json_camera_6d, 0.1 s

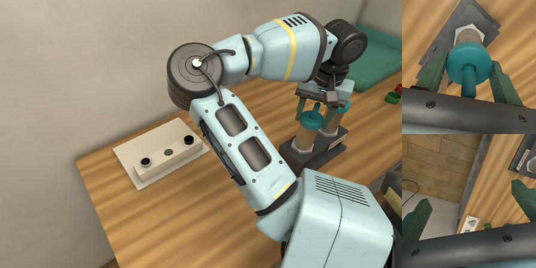R 542 -111 420, 4 70 72, -91 -28 32, 110. L 286 -39 663, 3 69 72, -87 -33 36, 56. Base. Camera 643, -4 -70 -71
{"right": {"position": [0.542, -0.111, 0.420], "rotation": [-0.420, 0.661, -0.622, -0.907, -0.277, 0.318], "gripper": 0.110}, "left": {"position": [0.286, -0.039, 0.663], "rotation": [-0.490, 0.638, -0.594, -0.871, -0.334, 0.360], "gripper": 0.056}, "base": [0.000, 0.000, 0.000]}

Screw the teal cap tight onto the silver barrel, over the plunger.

{"right": {"position": [0.542, -0.111, 0.420], "rotation": [-0.420, 0.661, -0.622, -0.907, -0.277, 0.318], "gripper": 0.110}, "left": {"position": [0.286, -0.038, 0.663], "rotation": [-0.838, 0.409, -0.361, -0.545, -0.595, 0.591], "gripper": 0.051}, "base": [0.000, 0.000, 0.000]}
